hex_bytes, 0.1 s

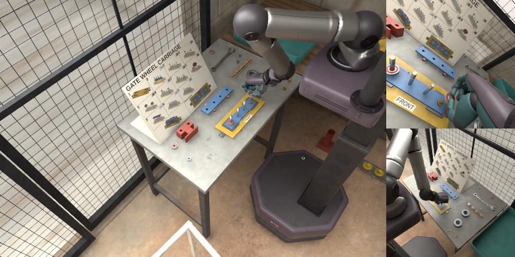R 209 1015 912, -1 100 0, -76 0 64, 0, tips 17 36 103, 19 58 104, 7 43 71, -10 40 63, -21 39 57. Base. Camera 1883, -5 81 59, 100 6 0

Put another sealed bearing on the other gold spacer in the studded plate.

80480381C800800800FFF7FA7EE8097FC80F8078008008008008008007FF8017F2800800800
